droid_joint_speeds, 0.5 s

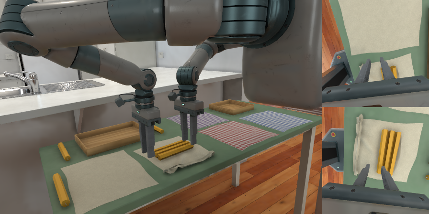R joints 88 11 -115 120 74 -69 29, 408 8 55, -1 0 -100, 99 -12 -1, 42. L joints 93 42 -123 132 69 -66 -6, 423 205 65, 0 0 -100, 99 -16 0, 34. Torso joints 681. Base. Camera -165 616 413, 75 -61 -25, -64 -77 -5

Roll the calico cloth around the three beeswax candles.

[-0.01, -0.09, 0.06, -0.42, 0.19, 0.01, -0.40, 0.67, 0.05, 0.01, 0.04, -0.33, 0.23, 0.05, -0.40, 0.73, 0.000, 0.000, 0.000, 0.000]
